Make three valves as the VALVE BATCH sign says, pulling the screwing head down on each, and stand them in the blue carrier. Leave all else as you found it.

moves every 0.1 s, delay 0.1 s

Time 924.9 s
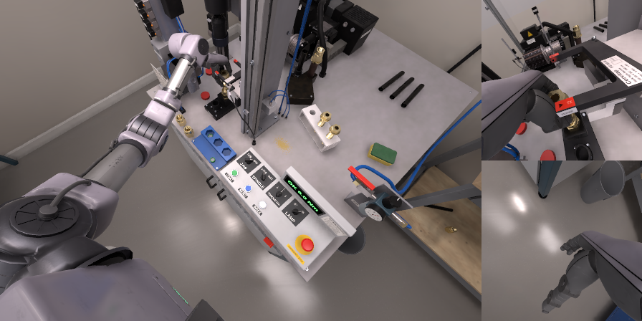C568 R551761144472571436551568553096t515488623i526606624m505606625r484606622l460602603e511644144 L481659407520597483433500426019t515472625i522438626m505438626r489460566l473463559e432619321 E540568

Lt502477493i499511496m500509495r500500497l500499498
Lt504464485i499516493m500515492l500500497
Lt505463483i498519492m500517491r500500497
Lt505463483i498520492m500519491r500500497l500500498
Lr500500497l500500498
Lr500500497l500500498
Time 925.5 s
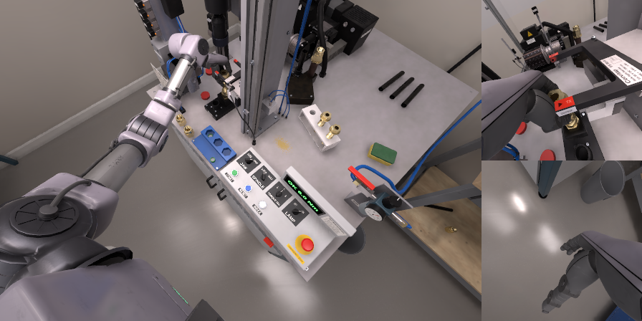C568 R551761144472571436551568553096t515488623i526606624m505606625r484606622l460602603e511644145 L480659407519597483433500426015t515469624i522439625m505439625r489460562l473462556e432620321 E540568

L500499500r500500497l500500498
L500497500
L500492500499499500500r500499498l500499498
L500486500
L499483501501500500500
